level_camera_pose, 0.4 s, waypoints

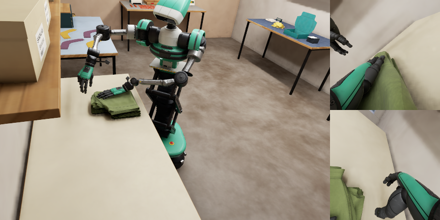R -419 764 1313, -10 99 2, -20 0 -98, 72, tips 15 3 124, 24 90 126, 6 90 126, -10 40 66, -21 39 60. L -303 941 1459, -33 93 -13, 88 36 32, 29, tips 55 -104 74, 27 -144 96, 4 -154 101, -18 -145 97, -40 -123 85. Base. Camera 1748, 5 56 83, 100 -9 0
R395691578490599502480500402072t500500500i500500500m500500500r500500500l500500500 L424735615467593487588536532029t500500500i500500500m500500500r500500500l500500500 B500500500

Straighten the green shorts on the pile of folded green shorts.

Rl501500499 L426738615473595489590530533016t501501500i499506507m502507507r500503504l499500500
